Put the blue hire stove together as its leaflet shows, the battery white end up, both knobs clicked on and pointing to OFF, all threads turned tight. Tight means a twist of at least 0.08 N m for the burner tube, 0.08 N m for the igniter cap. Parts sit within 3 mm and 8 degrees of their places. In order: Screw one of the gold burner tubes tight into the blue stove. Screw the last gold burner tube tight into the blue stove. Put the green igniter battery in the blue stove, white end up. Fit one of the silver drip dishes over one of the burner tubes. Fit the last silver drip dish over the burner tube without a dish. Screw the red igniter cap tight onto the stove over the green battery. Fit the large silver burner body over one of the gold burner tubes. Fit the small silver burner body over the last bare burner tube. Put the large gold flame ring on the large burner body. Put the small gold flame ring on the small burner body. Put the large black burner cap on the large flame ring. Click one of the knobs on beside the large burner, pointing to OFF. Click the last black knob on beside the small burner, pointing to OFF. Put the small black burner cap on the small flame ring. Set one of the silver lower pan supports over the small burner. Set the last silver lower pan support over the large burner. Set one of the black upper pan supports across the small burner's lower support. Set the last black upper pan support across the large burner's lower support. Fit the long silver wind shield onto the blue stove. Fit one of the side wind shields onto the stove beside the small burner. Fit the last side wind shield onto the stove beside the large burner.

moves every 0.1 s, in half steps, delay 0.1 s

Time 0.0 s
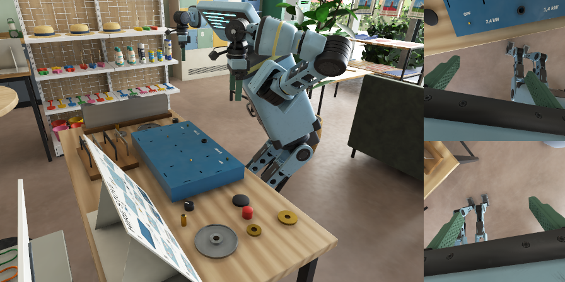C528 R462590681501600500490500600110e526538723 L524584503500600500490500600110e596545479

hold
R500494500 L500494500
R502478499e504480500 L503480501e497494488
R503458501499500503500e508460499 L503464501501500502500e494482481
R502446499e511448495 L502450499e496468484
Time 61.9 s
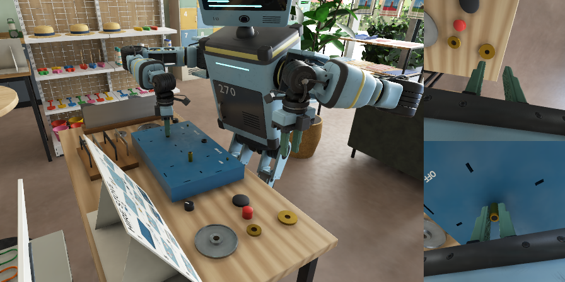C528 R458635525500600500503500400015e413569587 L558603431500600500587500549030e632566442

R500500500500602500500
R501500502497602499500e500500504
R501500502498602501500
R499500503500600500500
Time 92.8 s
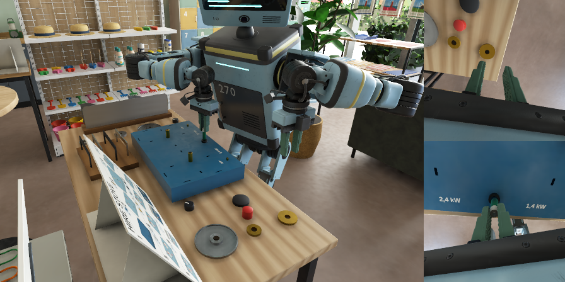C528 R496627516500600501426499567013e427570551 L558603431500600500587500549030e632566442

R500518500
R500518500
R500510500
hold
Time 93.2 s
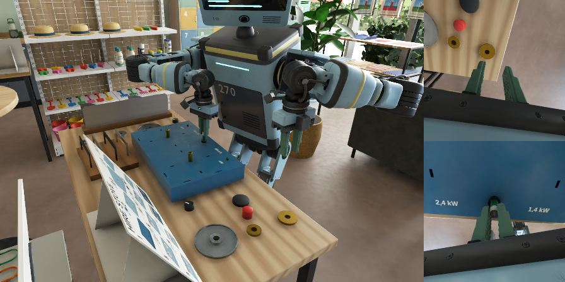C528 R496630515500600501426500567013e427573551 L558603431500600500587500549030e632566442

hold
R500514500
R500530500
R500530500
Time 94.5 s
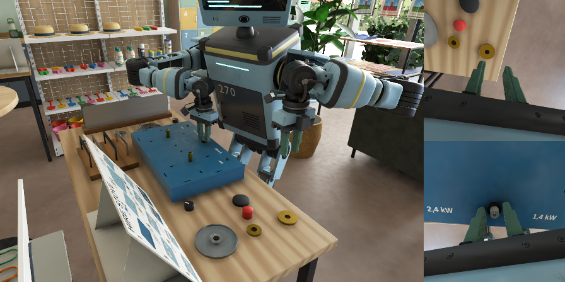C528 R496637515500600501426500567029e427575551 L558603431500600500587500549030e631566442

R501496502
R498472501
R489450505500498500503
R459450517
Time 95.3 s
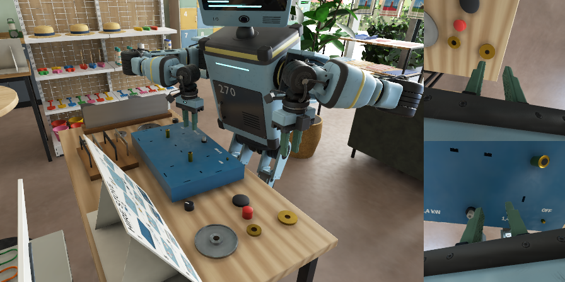C528 R476626523500600500423500563041e416570572 L558603431500600500587500549030e632566442

R405500548501494502504e471494614
R407500553501494502500e481492616
R414500559500494500504e490496617
R420502568500494500500
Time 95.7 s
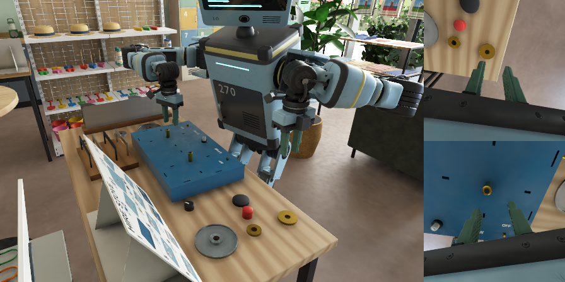C528 R456626535501600500420500560049e412569599 L558603431500600500587500549030e632566442

R426500572501492502504
R432498578501492502500
R435500585501494502504
R441500587501494502500
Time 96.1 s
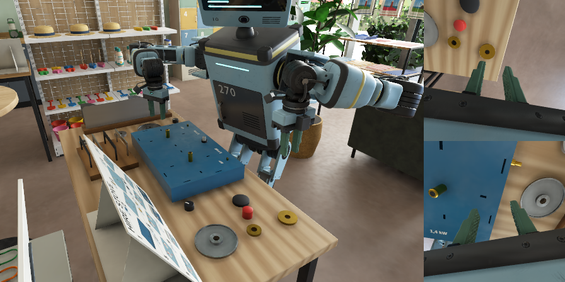C528 R441626553500600500417500555057e416570626 L558603431500600500587500549030e632566442

R443504586500494500504
R444518586500494500500
R448536580501494502500
R462562561
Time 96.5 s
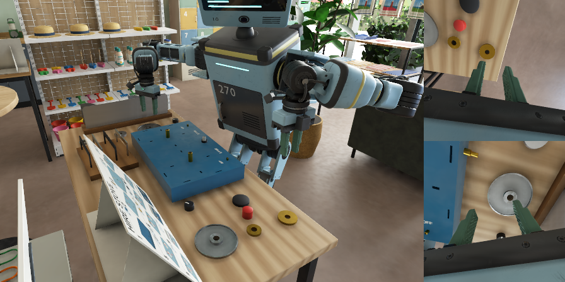C528 R429630571500600500414500551061e428571649 L558603431500600500587500549030e632566442

R475580538501498502500
R487576521
R496554506
R500528500500500500500
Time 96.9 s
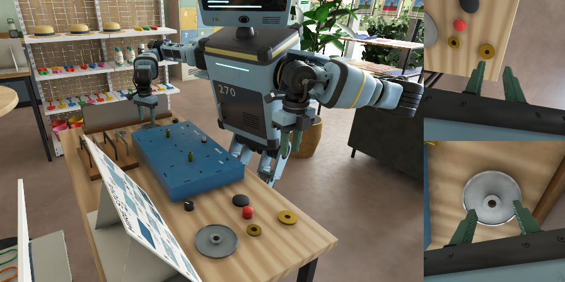C528 R425645577500600500413500550061e430572652 L558603431500600500587500549030e631566442

hold
hold
hold
R506514498
R510526498
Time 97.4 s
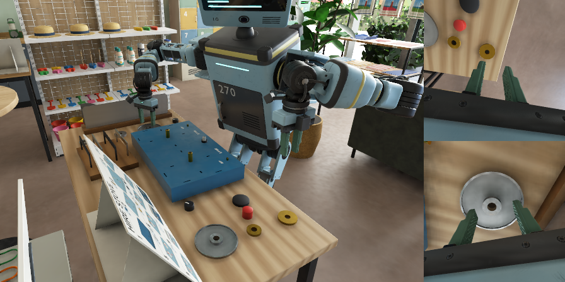C528 R426647577500600500413500550061e430573652 L558603431500600500587500549030e631566442

R508530499
R504526500
R503516501
hold
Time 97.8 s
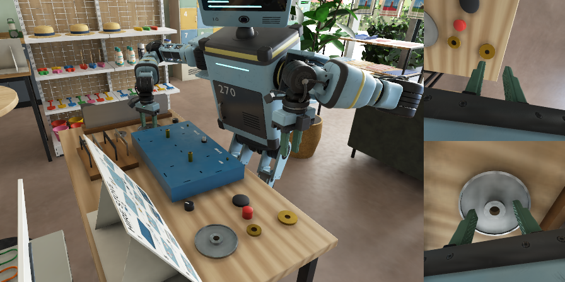C528 R427653577500600500414500550061e429574650 L558603431500600500587500549030e631566442

R500500500
R500500500500500500460
R500500500500500500460
R500500500500500500460
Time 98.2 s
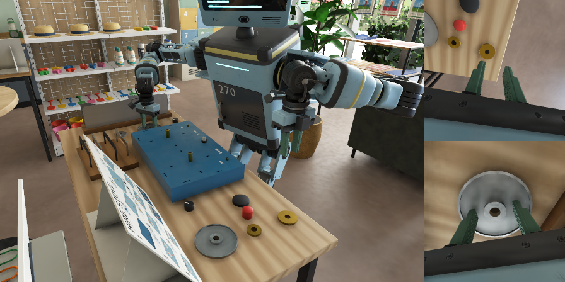C528 R427653576500600500414500550045e429574650 L558603431500600500587500549030e631566442

R500500500500500500462
hold
hold
R500476500
R500448500
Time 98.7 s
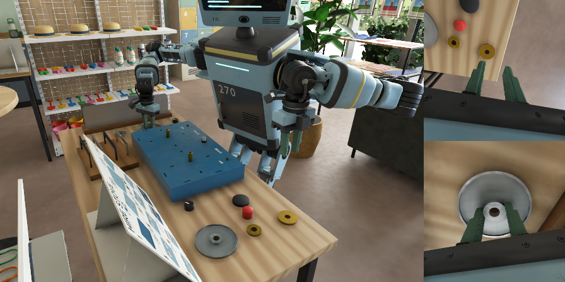C528 R427652577500600500414500550035e429574651 L558603431500600500587500549030e631566442

R500424500
R503410497
R507404486
R515412474
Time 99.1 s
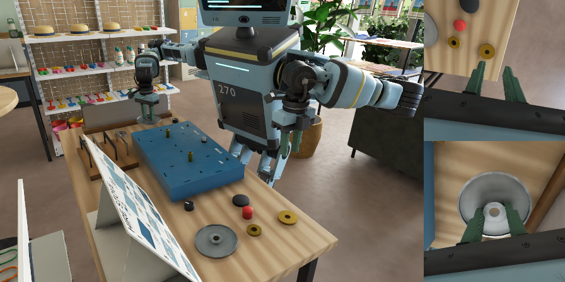C528 R428635576500600500414500550035e431571653 L558603431500600500587500549030e631566442

R528428452e463488452
R537448433e451486427
R543472422e446486412
R550492417
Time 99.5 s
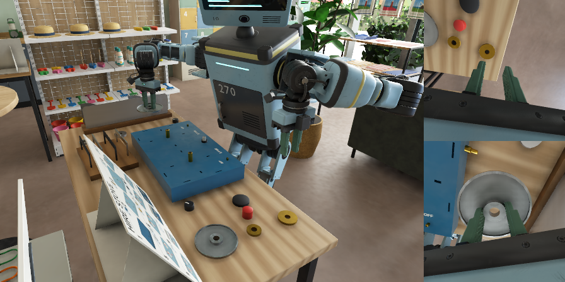C528 R434621565499600500414499550035e421568638 L558603431500600500587500549030e632566442

R551498414
R551498414
R549500415
R549500415e483492386
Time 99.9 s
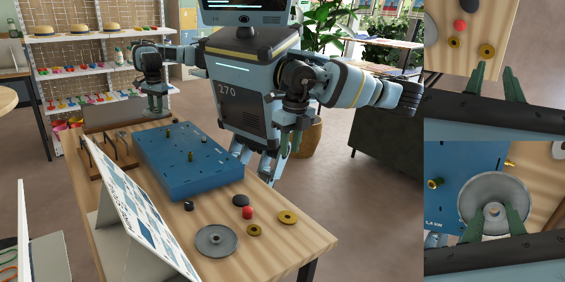C528 R445620546499600501414499550035e413567613 L558603431500600500587500549030e631566442

R549500415e492490386
R547502420e500494396
R536510440
R520520464
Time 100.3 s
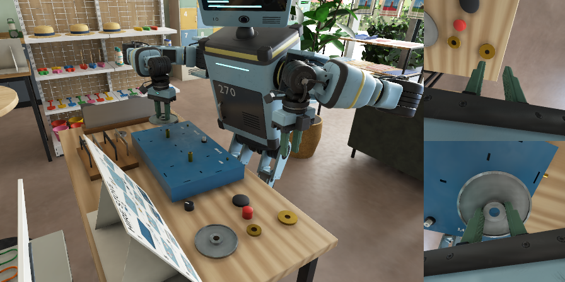C528 R455621528499600501413499550035e412566590 L558603431500600500587500549030e632566442

R507524486
R503520497
R500510500
hold
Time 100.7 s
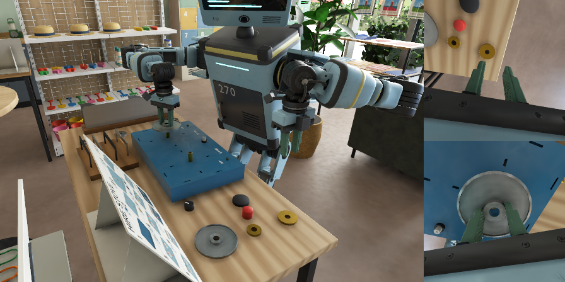C528 R457625525499600500413499550035e412569588 L558603431500600500587500549030e631566442

hold
R501508502
R503516503
R503520501
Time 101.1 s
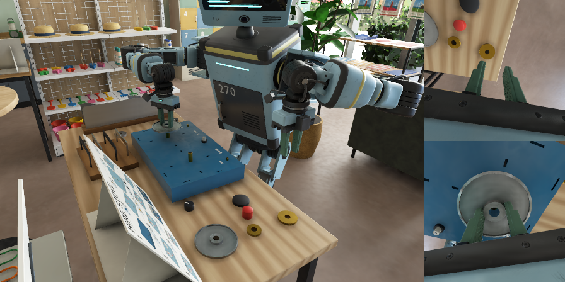C528 R457627525499600500413499550035e412570588 L558603431500600500587500549030e632566442

R500520500
R500530500
R500538500
R500536500
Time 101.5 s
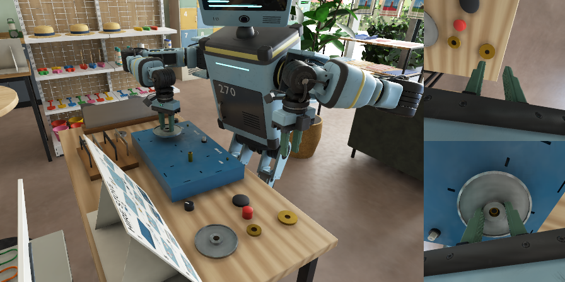C528 R458633525500600500413499550035e413573588 L558603431500600500587500549030e632566442

R500528500
R500516500
hold
hold
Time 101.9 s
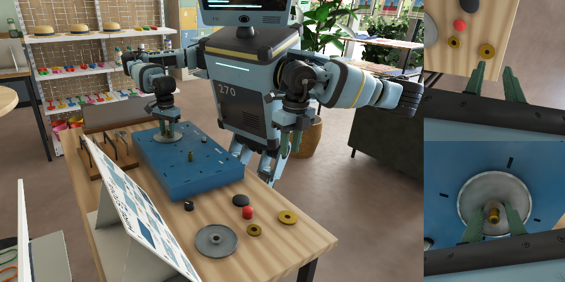C528 R458637525499600500413499550035e413575588 L558603431500600500587500549030e632566442

R500502500500500500515
hold
hold
hold
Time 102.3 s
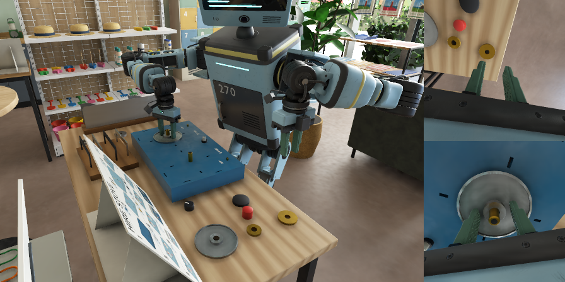C528 R458638525500600500413500550050e413576588 L558603431500600500587500549030e632566442

R498496501 L497502499500500500503
R500474500 L483512490500496500500
R500450500e498468501 L465524478500494500505
R499432498e498458501 L448538463500492500500e457492474
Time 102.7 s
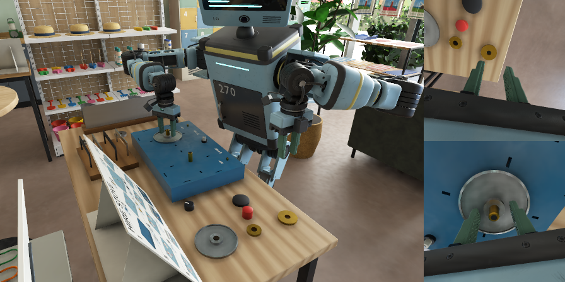C528 R457632525499600500413499550050e413572588 L554605428500600500586500551038e628565439

R500422500e499458503 L436548455500492500505
R497418503500502500500e500456506 L431550453498490501500
R491418510500504500500 L429550454498490501505
R479424524499512498500 L429550454498490501500
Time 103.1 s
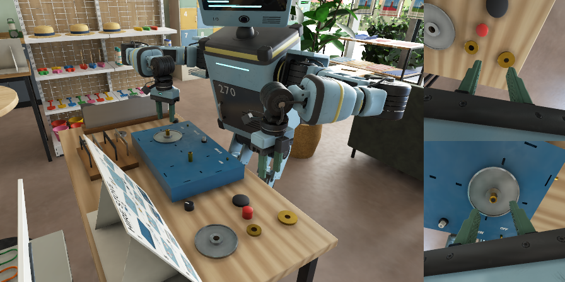C528 R456614526499600500414499551050e413563590 L539616418500600501582499557048e614565433

R464434539499520498500 L429552454498490501505
R450454553502528499500 L429552454498490501500
R443474562502532499500 L428550452498488501504e420510483
R439490566500536500500 L428550452499488503500e417512487
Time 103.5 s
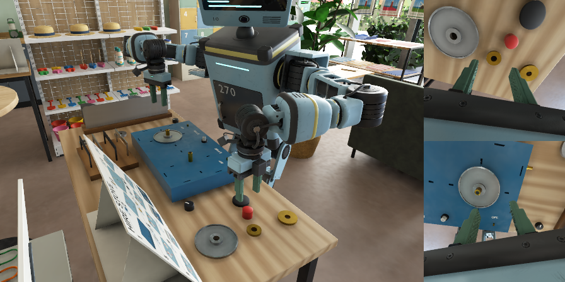C528 R447604537500600500426500567050e413560606 L524628408501600500577499564057e597567428

R437498567500536500500 L429550454499490503505e419518492
R439502566500534500500 L434554456498492501500
R440500564500534500500 L440556460498492501500
R439500566502534499500 L462554475498494501500
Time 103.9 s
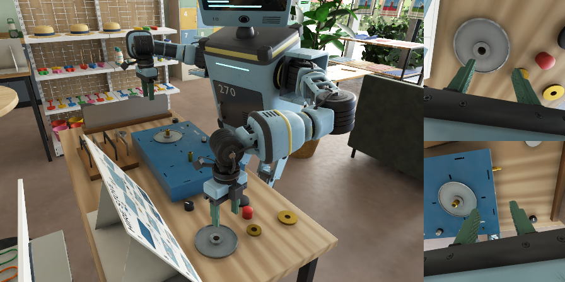C528 R433603551500600499447501585050e416563626 L509639398500600501572499569062e579573428

R439500566502536499500 L482548488
R440500566501534502500 L496526495
R442500563501532502500
R453500549500526500500
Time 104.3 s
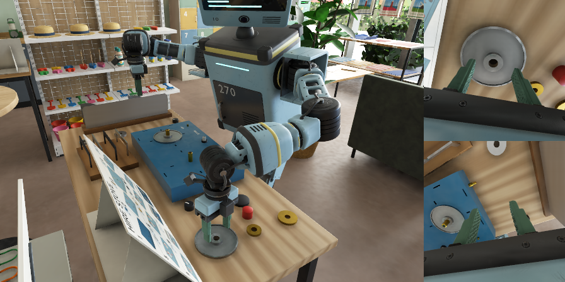C528 R420603566500600500471500596050e423566642 L507646397500600500572500570062e575576428

R467500535500520500500
R483500518
hold
R500500500
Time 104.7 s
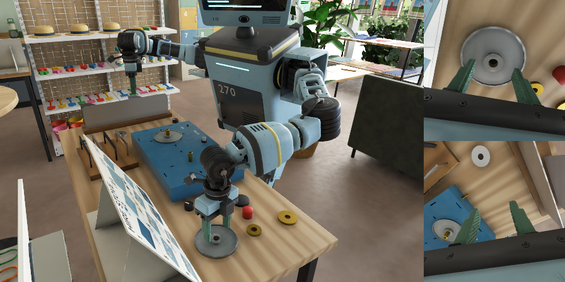C528 R415603571500600500479500598050e426567646 L507646397500600500571500570062e575576428

hold
L500502500
L498514501
L496526500
L496530500
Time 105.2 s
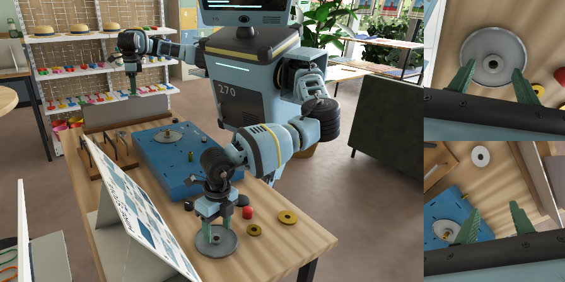C528 R415603571500600500479500598050e426567646 L506649397500600500571500570062e574577428

L497524499
L500514500
L500504500
hold
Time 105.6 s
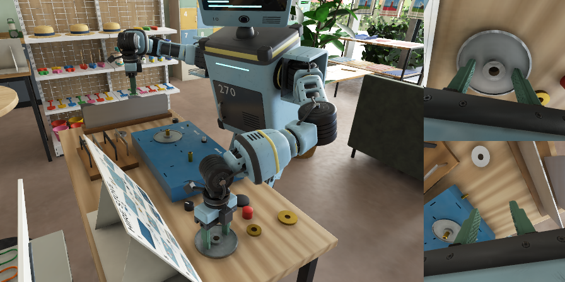C528 R415603571500600500479500598050e426567646 L506652397500600500571500570062e573579429

L500500500500500500460
L500500500500500500460
L500500500500500500460
L500500500500500500462
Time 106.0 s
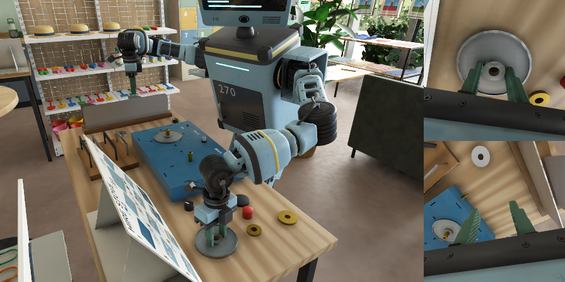C528 R415603571500600500479500598050e426567646 L506652397500600500571500570034e573579429

hold
hold
L500476500
L500448500e506470498
L499420498e507456497
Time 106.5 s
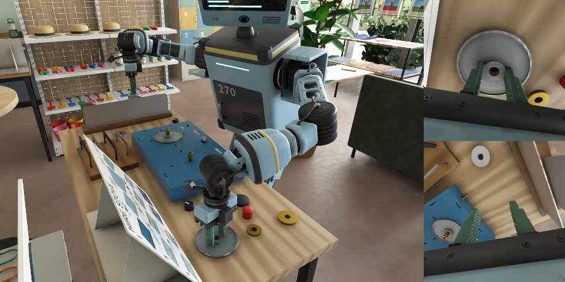C528 R415603571500600500479500598050e426566646 L506649397500600500571500570034e574576428

L499408503e507456497
L495406515502498499500e510460498
L491408530e508460499
L483430554e504468500
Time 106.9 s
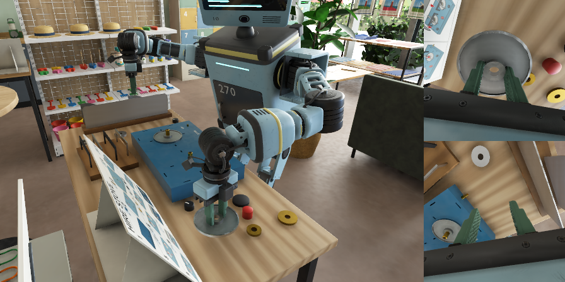C528 R415603571500600500479500598050e426567646 L505629399500600500571500570034e576567428

L477452576e503476501
L475476590e496486502
L473492593e490492502
L472498594
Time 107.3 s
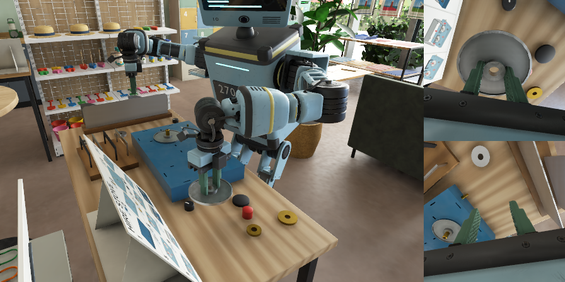C528 R415603571500600500479500598050e426566646 L501620416500600500571500570034e576563428

L470502596
L472500596
L472498596
L472498596e460490508
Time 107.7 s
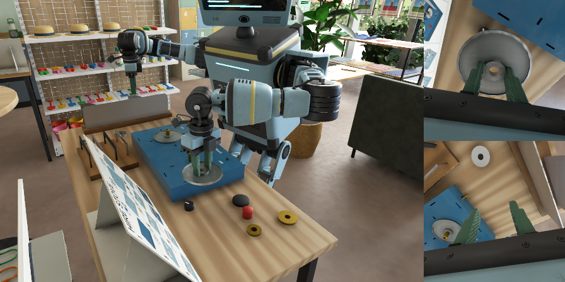C528 R415603571500600500479500598050e426566646 L495620437500600500571500570034e569563429

L472500596e454488510
L472500596e451494513
L472498596e447494518
L472500596
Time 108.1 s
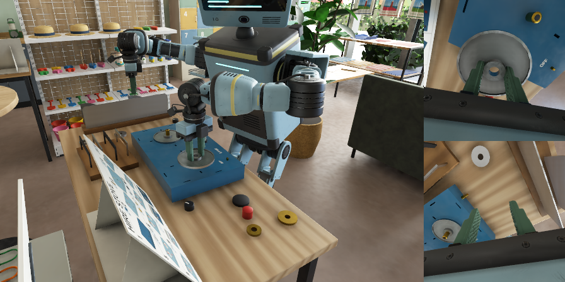C528 R415603571500600500479500598050e426566646 L489620459501600500571499570034e558561432

L475504590
L480510567
L488518539
L497522519
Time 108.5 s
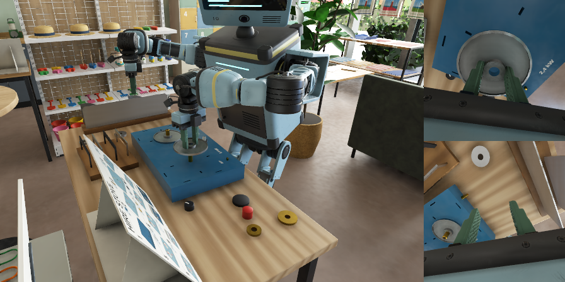C528 R415603571500600500479500598050e426566646 L484621476501600500571499570034e548562436

L500520504
L500512500
hold
hold
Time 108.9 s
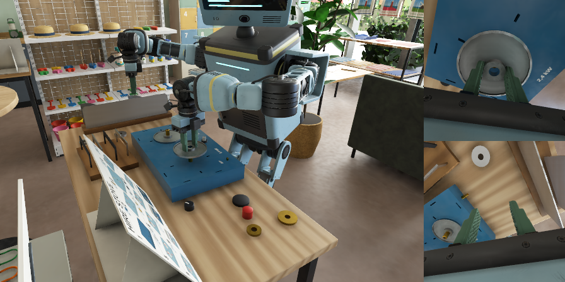C528 R415603571500600500479500598050e426566646 L484625477501600501571499570034e548564436

L500508500498500501500
L501516502
L501518502
L500518500
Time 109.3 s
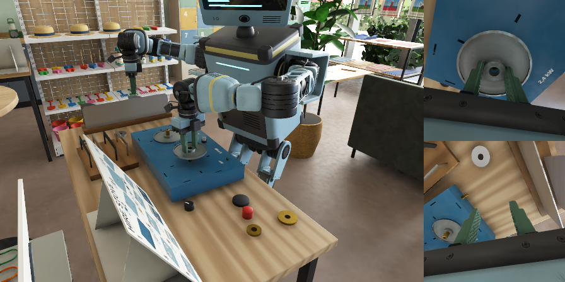C528 R415603571500600500479500598050e426566646 L484627477501600500571500570034e548565436

L500530500e496508500
L500540500
L500536500
L500524500
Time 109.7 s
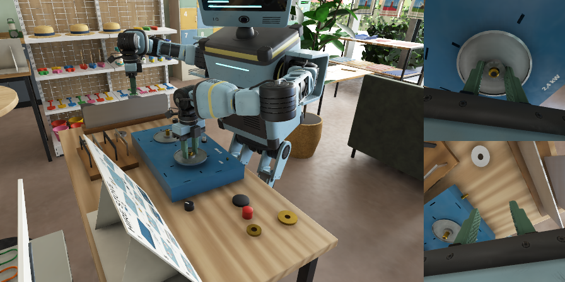C528 R415603571500600500479500598050e426567646 L484634477501600500571499570034e547568436

L500514500
L500504500
hold
hold
L500502500500500500516
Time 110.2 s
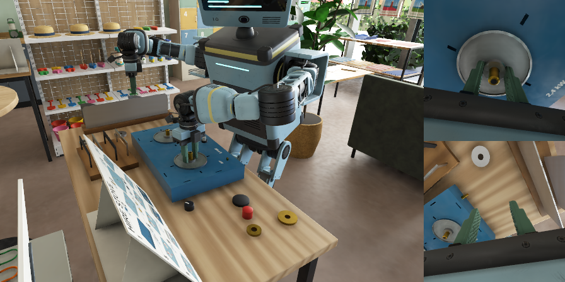C528 R415603571500600500479500598050e426567646 L484637477501600500571500570034e547569436

hold
L500500500
hold
L503486497
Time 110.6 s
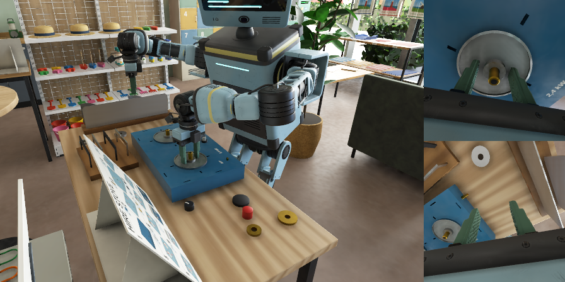C528 R415603571500600500479500598050e426567646 L484637477501600500571499570050e547569436

L507462491
L525458470500496500500
L550478443500492500500
L566494423500490500503e591492469
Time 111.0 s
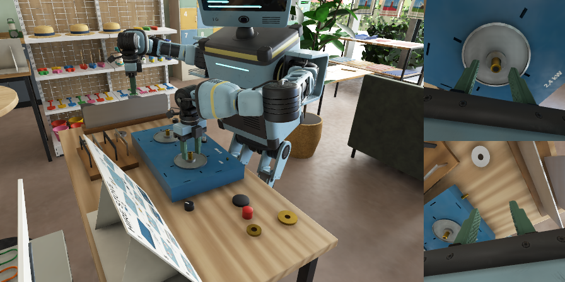C528 R415603571500600500479500598050e426567646 L487630473501600500570500572050e555566433

L569498415500490500500e595494474
L570500417500488500504e597498479
L571504419500488500500e593502485
L568500418500490500500
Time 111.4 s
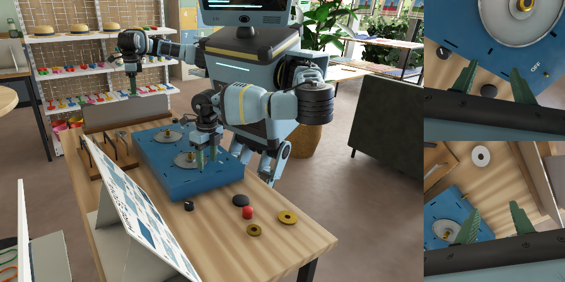C528 R415604571500600500479500598050e426567646 L503630454500600500563500577054e577565428

L569500420500490500500
L570498417500488500503
L570500417499488498500
L567514421499490498500e569504510
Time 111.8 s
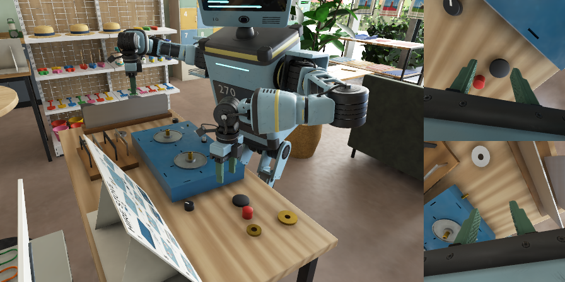C528 R415603571500600500479500598050e426567646 L518630436499600500557500583057e596567428

L558536431500492500500e554510510
L543552448500494500500e535516507
L524556473
L507540491
